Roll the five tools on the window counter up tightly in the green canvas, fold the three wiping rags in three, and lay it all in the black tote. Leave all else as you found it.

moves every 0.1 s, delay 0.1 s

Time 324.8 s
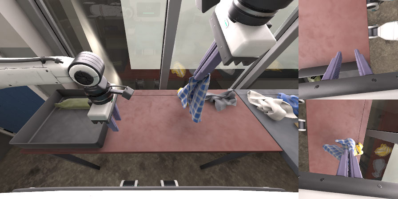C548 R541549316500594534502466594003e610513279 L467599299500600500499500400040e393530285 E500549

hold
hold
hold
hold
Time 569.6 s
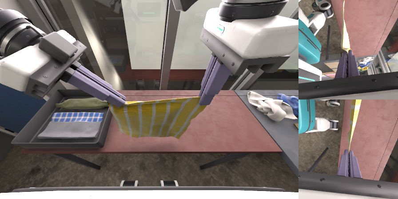C548 R537550290510600500501500600002e603494274 L484551290565576499501500600002e375505253 E500549

hold
hold
hold
hold
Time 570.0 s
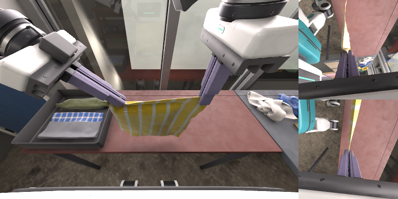C548 R537550290510600500501500600002e602494274 L484551290565576499501500600002e375505253 E500549

hold
hold
hold
hold
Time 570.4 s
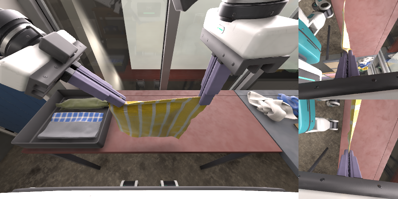C548 R536550290510600500501500600002e602494274 L484551290565576499501500600002e375505253 E500549

hold
hold
hold
hold
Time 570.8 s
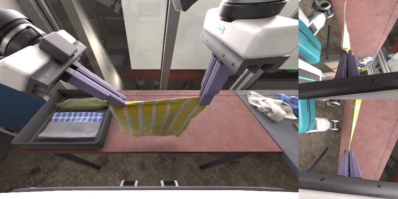C548 R536550290510600500501500600002e602494274 L484551290565576499501500600002e375505253 E500549

hold
hold
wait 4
R504500499500500500500 L501500499500499499500e499499497
R505500497500500501500 L504500497500499496500e497502496
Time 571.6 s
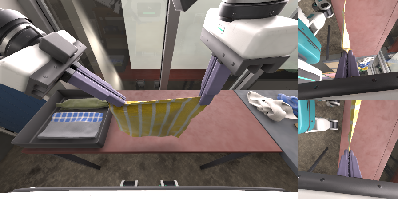C548 R536550290510600500501500600002e602494274 L484551290565576499501500600002e375505253 E500549

R506500496 L505500496500500495500
R506501496500500501500 L506500497500500495500
R507501497 L507500497500500495500
R507500497499500502500 L509499497500500495500
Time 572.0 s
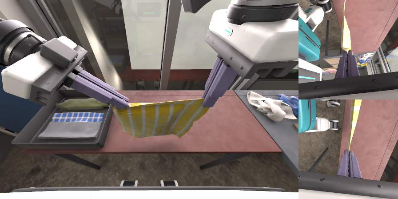C548 R539551288509600500501499600002e606496272 L487552289571570499501500600002e374507251 E500549

R508500497 L510499498500500494500
R509501497 L511500498500500494500
R511500497 L512500498500500494500
R512500497 L513500497500500494500
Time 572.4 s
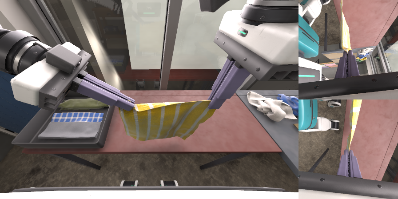C548 R542551287507600500501500600002e610498270 L491552287577564499501500600002e373509252 E500549

R513501498 L513500497500500495500
R513501498 L512500498500500495500
R511501498 L511500499500500494500
R510500498 L510500499500500494500
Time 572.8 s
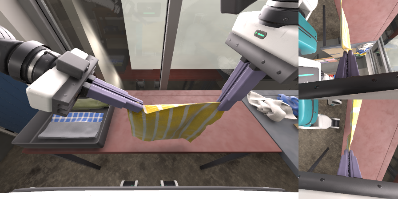C548 R548551286507600500501500600002e614500267 L497552286582558499501500600002e373511254 E500549

R508500499 L508500499500500495500
R507501499e505500493 L507501499500500497500
R506501499 L506501499500500497500
R506500499 L506501499500500497500
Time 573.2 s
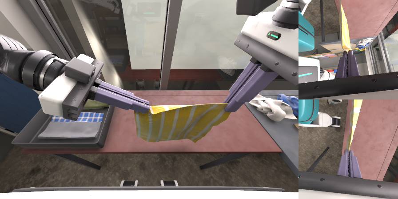C548 R552551285507600500501500600002e617501264 L500552286586552499501500600002e374512256 E500549

R505501500 L505501499500500497500
R504501500 L505501499500500497500
R504501500 L504501500500500497500
R503501500 L503501500500499498500
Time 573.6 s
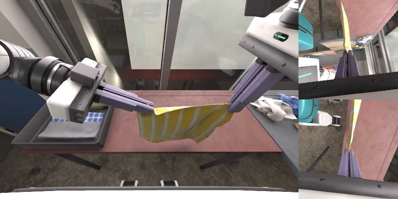C548 R554552285507600500501500600002e619502263 L503552285588548499501500600002e374514258 E500549

L501501500499499499500
hold
R500500500
hold
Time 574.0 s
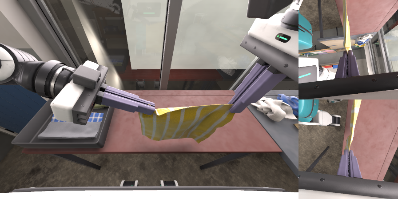C548 R555552285507600500501500600002e619503262 L504552285589546499501500600002e374515258 E500549

hold
hold
hold
hold
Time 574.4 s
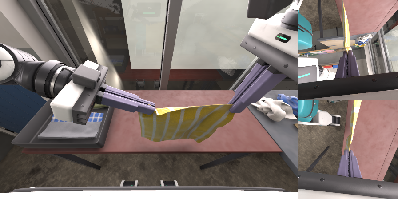C548 R555552285507600500501500600002e619503262 L504552285589546499501500600002e374515258 E500549

hold
hold
hold
hold
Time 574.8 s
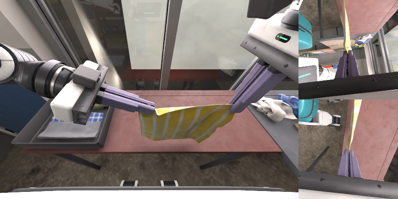C548 R555552285507600500501500600002e619503262 L504552285589546499501500600002e374515258 E500549

hold
R501502501 L499502501
R502503502 L498504502500500501500
R502504503 L498505504
R502505504 L499506504500500501500
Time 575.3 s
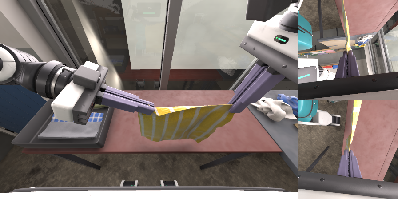C548 R555553285507600500501500600002e620503262 L503553286589546499501500600002e374515258 E500549

R501506505 L499507505500500502500
R501507506 L499507506
R501508507 L499508506499500502500
R500508507499500500500 L499508507
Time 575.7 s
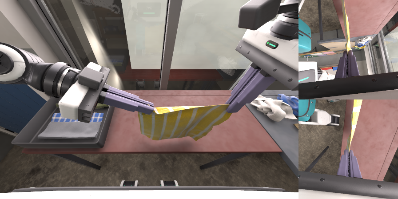C548 R555555287507600499501500600002e620505263 L503556288588548499501500600002e375515260 E500549

R500508508 L499509509499500502500
R500509509 L499510509499500502500
R501510510499500500500 L499510511
R501511512 L500510512499500501500e502511509
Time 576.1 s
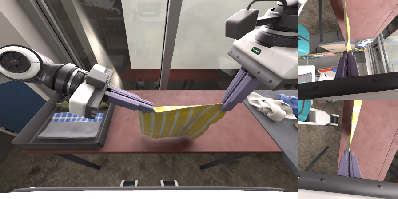C548 R555559291507600498501502600002e619507265 L503560291587550498501502600002e376516263 E500549

R500511514499500500500 L500511514498500500500e503512510
R500512515499500500500 L499512515498499500500e503509508
R500513515498500500500 L499513515e504507508
R501513515 L499513515499500500500
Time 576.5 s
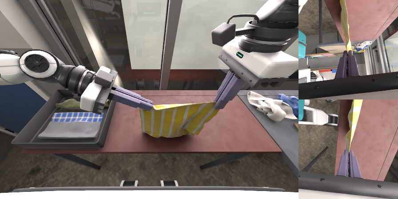C548 R555564297507600496501504600002e618509268 L503565297587550497501504600002e378520267 E500549

R501513515499500500500 L499514516498500500500
R500514515 L499514515
R500515515499500499500 L499515515499499501500
R501516514 L499516515
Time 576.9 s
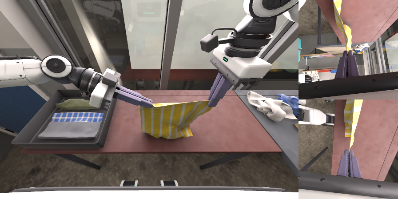C548 R556570303506600494501506600002e617512271 L503571304587549496502506600002e379524271 E500549

R501517515499500500500 L499517515499500500500e504516508
R500517515 L500517515498500500500e504516508
R500516515499500500500 L499517515
R500516515e494503507 L499516516
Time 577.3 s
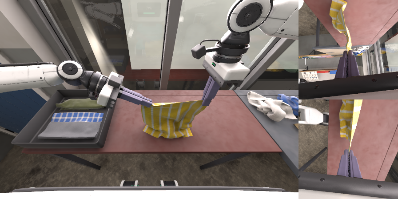C548 R556577310507599492501508600002e615515275 L503578310587549495501508600002e382530275 E500549

R500517516 L499517516499500501500e506514508
R501517516499500500500e497502504 L499517516e506518507
R501517516e493508509 L500517516499499500500e506516508
R500517517499500500500e492510510 L499517517499499500500
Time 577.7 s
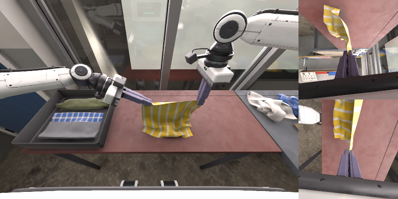C548 R556585316507599490501510600002e612516278 L503586317586550494502509600002e385537278 E500549

R500517517 L499517517
R501516517499500500500 L499517517499500500500
R501515517 L500516517498500500500e510517507
R500516517499500500500 L499516517e510517506
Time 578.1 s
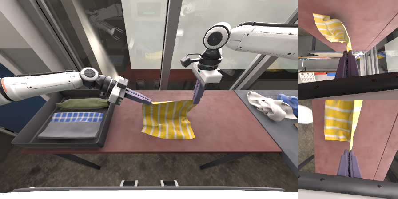C548 R556592324507599488501512599002e608520283 L503593324587549493502511599002e389542282 E500549

R500515517 L499515517499499501500
R500514518 L499514518499499501500
R501514518499500500500 L499514518e512516506
R501513518 L499513518499500500500
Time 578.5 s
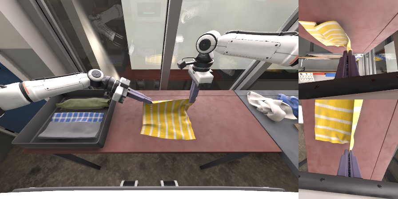C548 R556599331507599487501513599002e604524287 L503600332587549492501513599002e394549285 E500549

R500512517499500500500 L499513517
R500512517 L499512517499499500500
R500511517499500499500 L499511517499499501500
R500510517 L500510516499500501500e515513505
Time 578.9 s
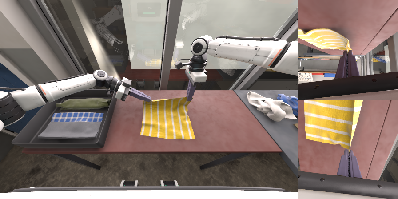C548 R556605339506599485501515599002e598528291 L503605340587549492501514599002e400555288 E500549

R501509515499500500500 L499510515499500500500e515512505
R501508514 L499510514498499500500
R500508514 L499508514
R500508513499500500500 L499508513499500501500
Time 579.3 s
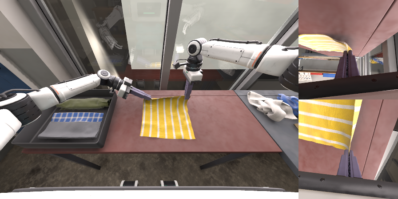C548 R556609346506598483501517599002e592531294 L503610346587549491501517599002e407559290 E500549

R501507513 L500507513
R501507512499500499500 L500507513499500500500
R501506512 L499506512e517506505
R500505510499500500500 L499505510499499501500e514507503
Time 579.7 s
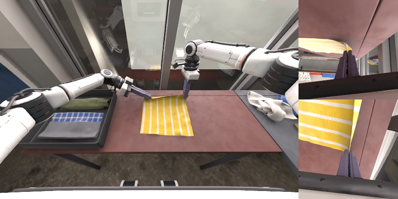C548 R556612351507598482501518598002e585534297 L504613352587549490502518598002e414561293 E500549

R500502506 L499503506e508504502
Le503501501
L499500500500500500500
hold
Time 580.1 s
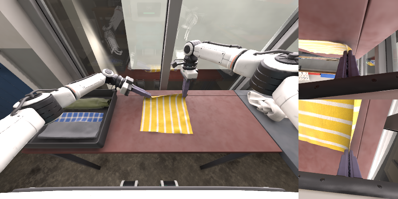C548 R556613354506598481501519598002e580536298 L504614355587549490501519598002e419563294 E500549

R501501500500500500510 L500500501500500500510
R501501502500500500507 L500501502500500500507
R501502503500500500514 L499501503500500500514
R500502504 L499502504
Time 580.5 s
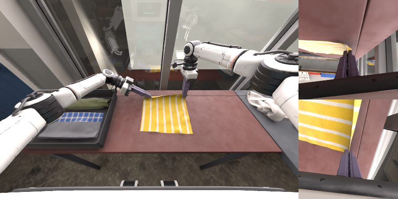C548 R556614354506598481501519598002e580536298 L504615355587549490501519598002e419563294 E500549

R499501505500500500519 L500501505500500501511
R499500505 L501500505
R499500504500500500507 L501500504500500500507
R500500504 L500500504
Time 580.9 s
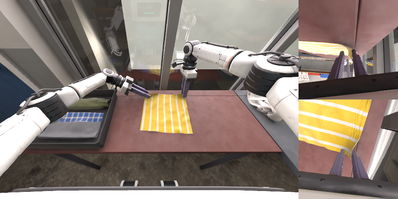C548 R556614356506598481501519598023e577537299 L503615357586549490501519598023e423563295 E500549

R500500505 L500500505
R500499505 L500499505
R500499505500500500506 L500498505500500500506
R499497504 L499496504
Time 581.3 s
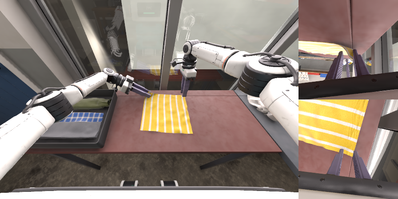C548 R556614358506598481501519598030e573538300 L503615359587549490501519598030e426562296 E500549

R500496504 L499495504
R500495504 L498494504501502503500
R500494503 L499493503502504505500
R500493503 L499493503502504505500
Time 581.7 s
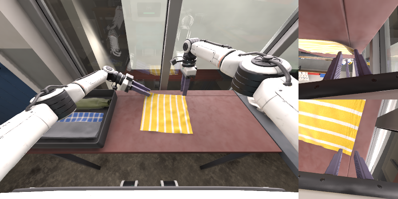C548 R556613360506598481501519598036e569538300 L503613361586550489502519598036e430560297 E500549

R500491502500499499504 L498493502502504506504
R500491502 L497492501502505506500
R500490501500500500500 L497490501502504506500
R500490500502501501500 L497490500502503510500
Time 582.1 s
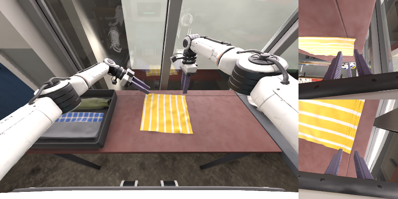C548 R556609361507598481501519598039e567537301 L502609362580558485507516599036e436555299 E500549

R500489499503501501500 L497489498503501514500
R501489497504501502500 L498488497504500515500
R500489495504501502504e527485494 L497488495504500515504e485476502
R500490494503501502500 L497490495503501515500e493474501
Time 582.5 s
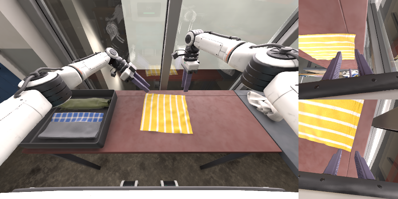C548 R556604361505599485502515599040e576533299 L501605361568572486507512599040e430548300 E500549

R500493494503501501500 L497492494503501514500
R500495493503501501500 L497495493503501514500
R500496492503501501500 L498495492503501515500
R501498489503501501500 L499497491503501515500
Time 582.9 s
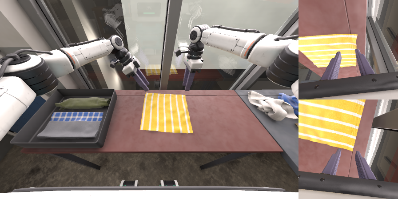C548 R556600358504599490503510599044e585528296 L499600359550586490505508600044e428536301 E500549

R500498488503501502500 L498498490503501514500
R500498486502501502500 L498498487502501514500
R500498484502501501500e519494491 L498498486502501515500
R500499482502501501500e519493490 L499499486503501515500
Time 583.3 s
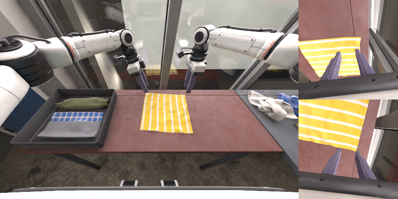C548 R556599353502600495504505600044e595526292 L498599354529595494505505600044e430528301 E500549

R500499481502501501504 L499499484503501514504
R500500480502501501500 L498500483503501514500
R500499480502501501500 L499499484503501514500
R500499487 L500499490501501509500
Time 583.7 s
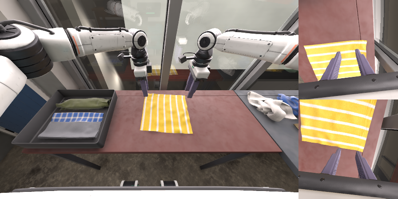C548 R556600344500600499506501600048e603525287 L497600347508600499506501600044e435522300 E500549

R500500496 L500500496
R500501500500500500500
hold
hold
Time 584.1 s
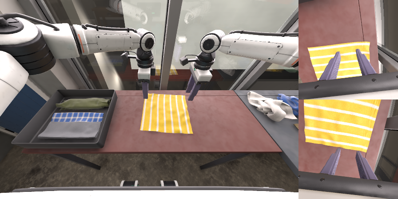C548 R556599341500600500506500600048e606525285 L497600345500600500506500600048e438520300 E500549

hold
hold
R499508500 L500509501
R499517499500501500500 L500517503500501500500
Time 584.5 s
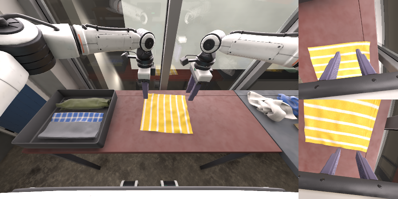C548 R556600341500600500506500600048e606525285 L497600345500600500507500600048e438520300 E500549

R500521499500502500500 L500520503
R500519500 L500519503501501500500
R500517499500501500500e498504502 L500517502501501500500
R499515499500501500500 L500516502500501500500
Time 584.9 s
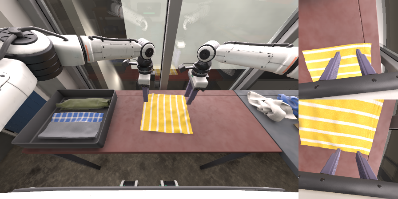C548 R556608341500600500508500600048e606528286 L497608346500600500508500600048e439525301 E500549

R499514500500501500500 L500515501500501500500
R500514500500501500500 L500514500500502500500
R500513500 L500513500e502503500
R500512500 L500511501
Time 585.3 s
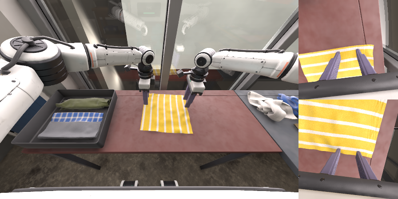C548 R556615341500600500510500600048e605530287 L497615346500600500510500599048e440529301 E500549

R500510500 L500510500
R500509500 L500509500
R500506500 L500507500
R500505500 L500505500
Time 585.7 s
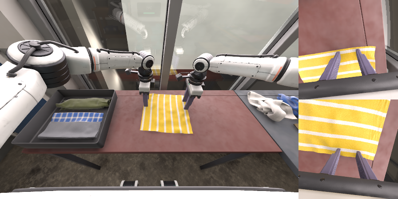C548 R556619340500600500510500600048e605533287 L497619346500600500510500599048e441531302 E500549

R500504500 L500503500
L500502500
R500501500
hold
R500501500500500500495 L500501500500500500495
hold
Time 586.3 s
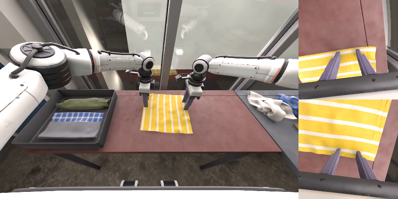C548 R556620341500600500510500600048e605533287 L497620346500600500510500599048e441532302 E500549

hold
hold
hold
hold
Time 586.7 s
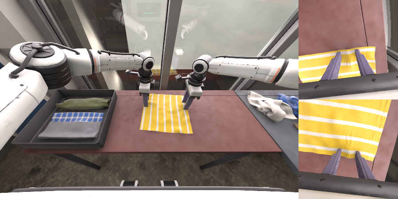C548 R556620341500600500510500600043e605533287 L497620346500600500510500599043e441532302 E500549

R500501500500500500495 L500501500500500500495
hold
hold
hold
R500501500500500500496 L500501500500500500496
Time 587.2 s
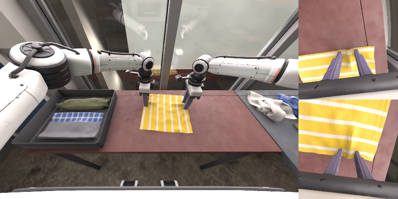C548 R556620341500600500510500600038e605533287 L497620346500600500510500599038e441532302 E500549

hold
hold
hold
R500501500500500500495 L500501500500500500495
hold
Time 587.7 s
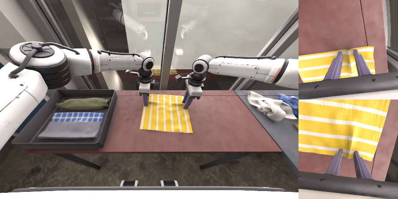C548 R556620341500600500510500600034e605533287 L497620346500600500510500599034e441532302 E500549

hold
hold
R500501500500500500495 L500501501499500500495
hold
hold
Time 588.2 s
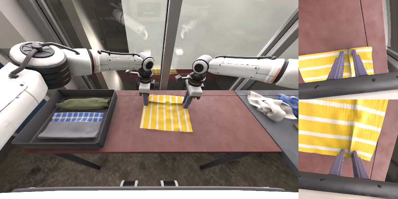C548 R556620341500600500510500600024e605533287 L497620347500600500510500599024e441532302 E500549

hold
R500501500500500500495 L500502500500500500495
hold
hold
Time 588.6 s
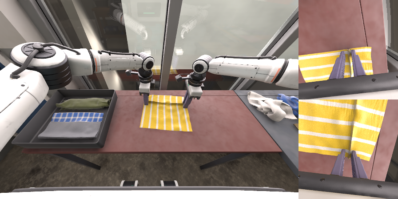C548 R556620340500600500510500600019e605533287 L497620347500600500511500599019e441532302 E500549

hold
R500501501500500500495 L500501500500500500495
hold
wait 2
R500501500500500500493 L500501500500500500493
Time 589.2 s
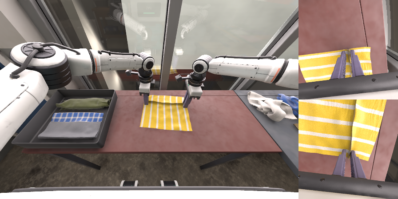C548 R556620341500600500510500600014e605533287 L497620347500600500511500599014e441532302 E500549

R500501500500500500493 L500501500500500500493
R501501500500500500495 L500501500500500500495
hold
R500501500
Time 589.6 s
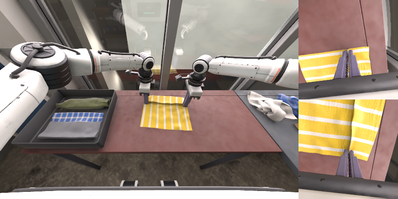C548 R556620341500600500510500600005e605533287 L498620347500600500511500599005e441532302 E500549

hold
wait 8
R501499500 L500499500
R501497500 L499497500
R501494500 L499494500
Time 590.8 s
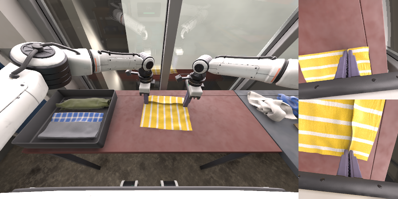C548 R556620340500600500510500600002e605533287 L497620346500600500511500599002e441532302 E500549

R500492500 L499492500
R500490500 L499490499
R500489499 L499489499
R500487498 L499487498
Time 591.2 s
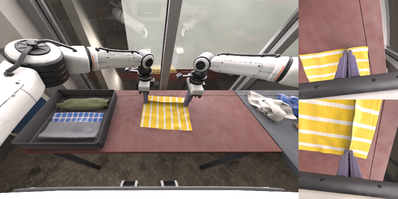C548 R556617340500600500510500600002e606532286 L497617346500600500511500599002e440530302 E500549

R500486497 L499486497
R500484496 L499484497
R500483496e502489497 L499484496
R499483495 L499483495e495486497
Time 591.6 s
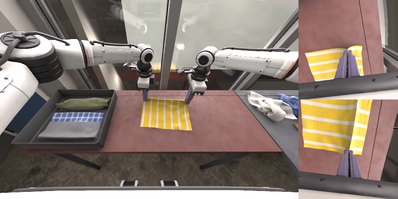C548 R556611339500600501510499600002e607529285 L496611345500600500510500599002e438526301 E500549

R499482495 L499482494
R499481494 L499481494
R499481493499500500500 L498481493
R498480493 L498479493
